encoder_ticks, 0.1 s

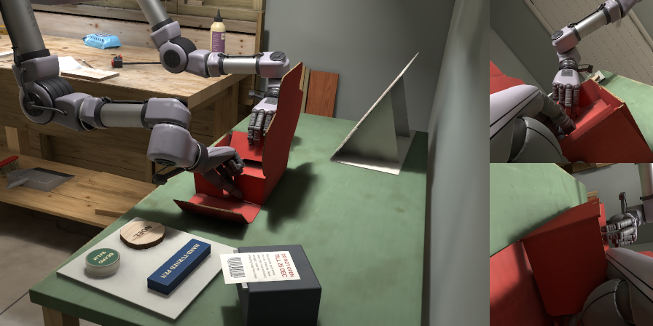R joints 11 1 87 54 -69 -117, 552 -130 25, 65 19 -74, -14 98 13, 0, tips 13 41 123, 21 53 126, 5 52 125, -12 43 56, -28 40 51. L joints 24 4 72 68 -93 -84, 516 100 60, 1 -46 -89, -2 89 -46, 21, tips 15 -31 124, 22 -66 125, 5 -66 125, -11 -40 63, -27 -38 57. Torso joints 694. Base. Camera 876 -1056 515, -29 87 -39, 94 34 5
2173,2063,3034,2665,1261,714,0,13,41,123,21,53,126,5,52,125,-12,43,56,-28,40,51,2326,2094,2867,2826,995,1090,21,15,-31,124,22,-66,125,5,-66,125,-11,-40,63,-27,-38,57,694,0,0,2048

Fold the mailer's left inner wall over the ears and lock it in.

2174,2063,3030,2666,1261,713,0,20,77,103,19,33,115,5,33,113,-12,42,56,-28,40,51,2326,2090,2871,2810,992,1096,1,18,-59,113,21,-52,121,5,-53,120,-11,-40,60,-27,-38,55,694,0,0,2048
